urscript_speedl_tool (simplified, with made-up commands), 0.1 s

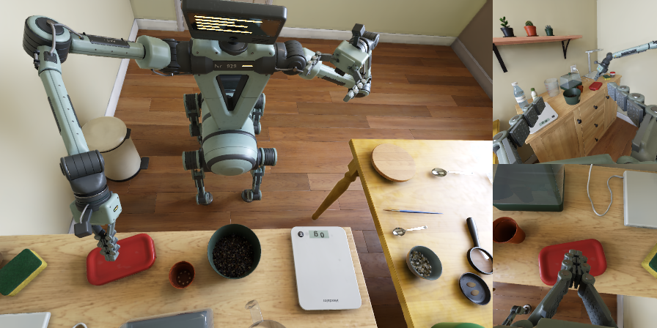R -271 681 151, 6 86 -50, -100 9 3, 0. L 248 448 534, -60 7 -80, -80 -9 60, 116. Camera 762, 8 85 53, 100 -9 0

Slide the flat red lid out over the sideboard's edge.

right: speedl(in_tool([-0.028, 0.005, 0.079, -0.09, -0.26, 0.28]), a=5)
right: rq_move(255)
left: speedl(in_tool([0.000, 0.000, 0.000, 0.00, 0.00, 0.00]), a=5)
left: rq_move(0)
